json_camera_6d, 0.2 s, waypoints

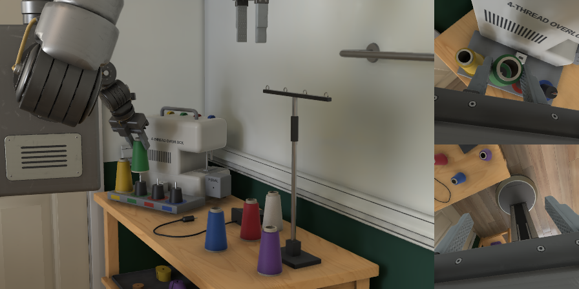R 68 -217 1292, 0 99 17, 27 16 -95, 110. L -247 0 2059, 27 71 65, 89 8 -46, 42. Base. Camera 544, 0 -99 -17
{"right": {"position": [0.068, -0.217, 1.292], "rotation": [0.963, -0.044, 0.264, 0.268, 0.163, -0.950], "gripper": 0.110}, "left": {"position": [-0.247, 0.000, 2.059], "rotation": [0.375, -0.701, 0.607, 0.885, 0.076, -0.458], "gripper": 0.042}, "base": [0.000, 0.000, 0.000]}

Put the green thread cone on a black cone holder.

{"right": {"position": [0.068, -0.217, 1.293], "rotation": [0.963, -0.044, 0.264, 0.268, 0.163, -0.950], "gripper": 0.110}, "left": {"position": [-0.246, 0.012, 2.062], "rotation": [0.375, -0.701, 0.607, 0.885, 0.076, -0.459], "gripper": 0.038}, "base": [0.000, 0.000, 0.000]}
